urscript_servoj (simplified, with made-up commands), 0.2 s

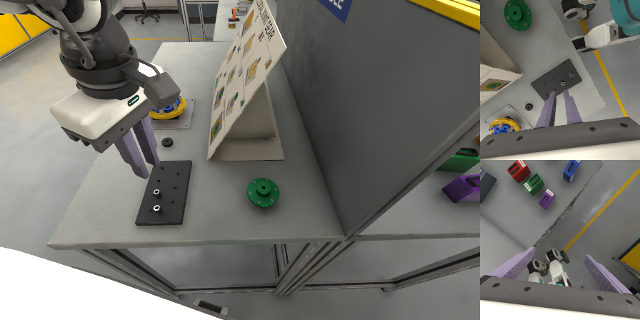R joints 154 69 -115 113 -55 114 -93, 309 -340 230, 0 0 -100, -64 -77 0, 128. L joints 144 52 -125 131 -64 86 149, 324 246 101, 3 14 -99, -99 13 -1, 20. Torso joints 241. Base. Head 15 49. Camera 144 20 387, 63 17 -76, 27 -96 0
right: servoj([2.6867, 1.2108, -1.9992, 1.9784, -0.9645, 1.9903, -1.6293])
right: rq_move(0)
left: servoj([2.5071, 0.9032, -2.1816, 2.2810, -1.1256, 1.4943, 2.6050])
left: rq_move(216)
set_torso([0.241])
set_base([0.000, 0.000, 0.0000])
set_head([0.2690, 0.8618])

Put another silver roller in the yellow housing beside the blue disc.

right: servoj([2.6872, 1.2126, -1.9991, 1.9807, -0.9650, 1.9898, -1.6284])
left: servoj([2.4592, 0.8934, -2.2108, 2.3455, -1.1796, 1.4333, 2.7041])
set_base([0.000, 0.000, 0.0003])
